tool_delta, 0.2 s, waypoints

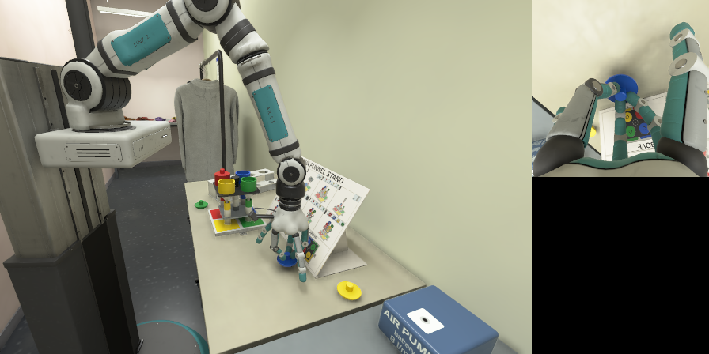R 70 430 590, 0 100 0, 82 0 58, 14, tips 0 -14 146, 97 -31 141, 10 12 147, -9 12 147, -97 -32 141. Base. Camera 473, 1 32 95, 100 -2 0

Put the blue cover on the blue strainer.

R507501467500500500486t500506497i497501502m497497498r503496497l503500502 B500500500
